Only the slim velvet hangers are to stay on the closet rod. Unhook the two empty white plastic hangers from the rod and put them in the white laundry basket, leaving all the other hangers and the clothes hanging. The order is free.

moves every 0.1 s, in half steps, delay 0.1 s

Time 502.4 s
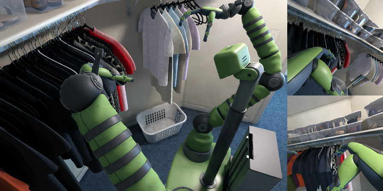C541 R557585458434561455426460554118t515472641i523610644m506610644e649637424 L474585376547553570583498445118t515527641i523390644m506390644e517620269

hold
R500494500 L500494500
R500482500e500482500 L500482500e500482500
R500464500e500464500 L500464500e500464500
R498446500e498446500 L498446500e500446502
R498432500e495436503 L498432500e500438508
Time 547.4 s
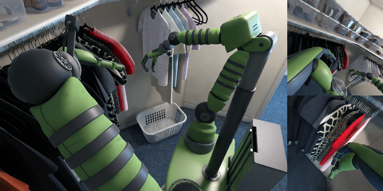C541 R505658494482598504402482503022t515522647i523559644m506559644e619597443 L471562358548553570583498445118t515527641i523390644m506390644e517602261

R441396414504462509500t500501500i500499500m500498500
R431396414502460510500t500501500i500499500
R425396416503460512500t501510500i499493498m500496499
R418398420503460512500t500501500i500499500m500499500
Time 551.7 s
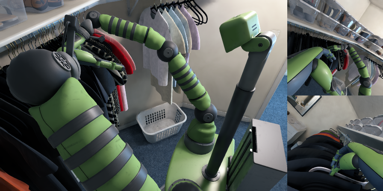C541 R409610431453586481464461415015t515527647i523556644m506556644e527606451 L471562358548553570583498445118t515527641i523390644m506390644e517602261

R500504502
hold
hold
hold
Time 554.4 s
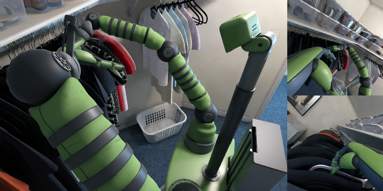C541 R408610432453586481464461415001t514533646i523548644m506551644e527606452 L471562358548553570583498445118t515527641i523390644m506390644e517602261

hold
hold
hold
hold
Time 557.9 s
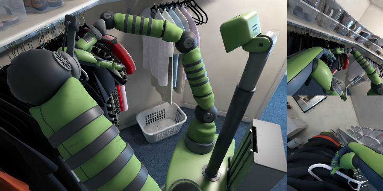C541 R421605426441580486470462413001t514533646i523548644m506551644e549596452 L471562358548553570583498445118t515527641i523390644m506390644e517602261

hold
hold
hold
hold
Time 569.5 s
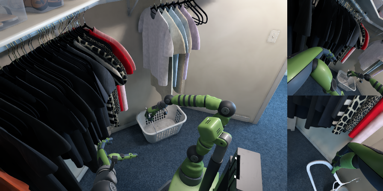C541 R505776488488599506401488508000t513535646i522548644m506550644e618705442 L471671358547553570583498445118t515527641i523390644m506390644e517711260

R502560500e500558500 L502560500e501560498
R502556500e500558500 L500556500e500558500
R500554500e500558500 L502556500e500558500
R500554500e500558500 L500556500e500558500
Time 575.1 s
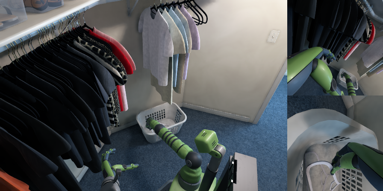C541 R511939597556578526419547536000t513535646i522548644m506549644e523827502 L471690358547553570583498445118t515527641i523390644m506390644e517729261

hold
hold
hold
hold
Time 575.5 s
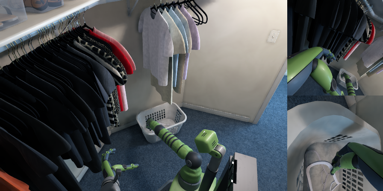C541 R511939597557578526419547536000t513535646i522548644m506549644e523828502 L471690358548553570583498445118t515527641i523390644m506390644e517729261

hold
R498498499
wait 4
Rt504511499i499492496m500497498
Rt501500500i500499500m500499500
Rt500499500i500501500m500501500
R500496500t500499500i499502500m500502500
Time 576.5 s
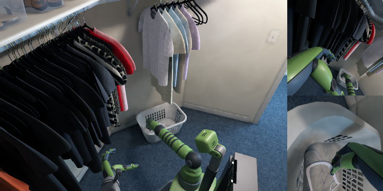C541 R511940597557578526419547536000t513534646i523549644m507549644e523828502 L471690358548553570583498445118t515527641i523390644m506390644e517729261

Rt500498501i499502500m500503500
Rt500497501i499502500m500503500
Rt501490501i500509499m500508500
Rt501485500i500514499m500513500
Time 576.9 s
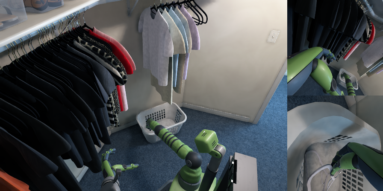C541 R511939597557578526419547536006t513531647i522552645m507553644e523828502 L471690358548553570583498445118t515527641i523390644m506390644e517729261

Rt502482499i501517499m500516500
Rt501487499i501512500m500512500
hold
hold
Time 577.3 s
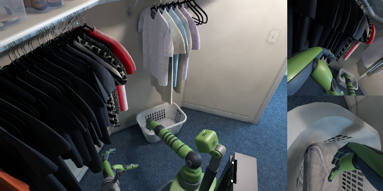C541 R511939597557578526419547536041t515513646i523569644m507569644e523828502 L471690358548553570583498445118t515527641i523390644m506390644e517729261

Ri500501500
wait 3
R485474500498500507500t500494499i500505500m500506500
R470446497495498514500t500489499i500511500m500511500e497446505
R454410497494498524500t500484498i500515500m500516500e500408510
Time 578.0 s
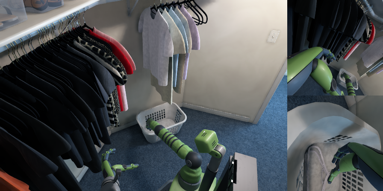C541 R511939597557578526419547536046t515511646i523572644m507571644e523827502 L471690358548553570583498445118t515527641i523390644m506390644e517729261

R443386496491496531500t500482497i500517500m499517500e512386514
R438372493492496533500t500484500i500518500m499518500e522372513
R436364491490496535500t500483499i500518500m500518500e532374513
R435362487490496533500t501483498i500518500m500518500
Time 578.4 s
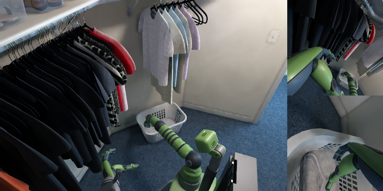C541 R501923596543587523412535532090t515490645i523595644m506595644e525807505 L471690358548553570583498445118t515527641i523390644m506390644e517729261

R437360487490498533500t501485496i500513500m500513500
R440360484491496531500
R444358481493496531500t500495498
R447360478493496529500
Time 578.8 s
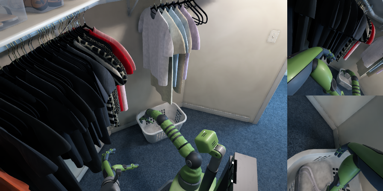C541 R490902594527594520407520529118t516474641i523610644m506610644e530790505 L471690358548553570583498445118t515527641i523390644m506390644e517729261

R452364473492496527500
R458378473493498522500
R467398477496498517500
R480432484
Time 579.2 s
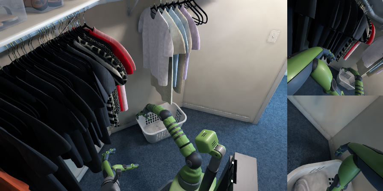C541 R483884590515597517404510527118t515472641i523610644m506611644e534779503 L471690358548553570583498445118t515527641i523390644m506390644e517729261

hold
R497484495499500502500
hold
hold
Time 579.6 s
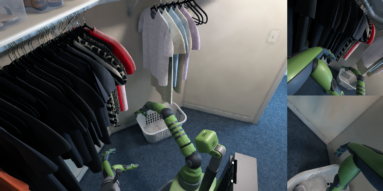C541 R480876588510598516404505527118t515472641i523610644m506611644e536773502 L471690358548553570583498445118t515527641i523390644m506390644e517729261

hold
hold
hold
hold
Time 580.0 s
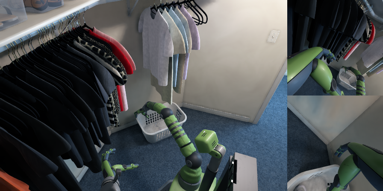C541 R480876588510598516404505527118t515472641i523610644m506611644e536773502 L471690358548553570583498445118t515527641i523390644m506390644e517729261

hold
hold
hold
hold
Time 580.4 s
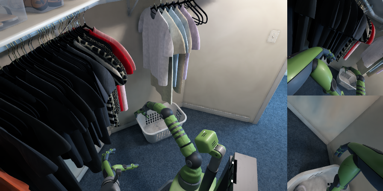C541 R480876588510598516404505527118t515472641i523610644m506611644e536773502 L471690358548553570583498445118t515527641i523390644m506390644e517729261

done
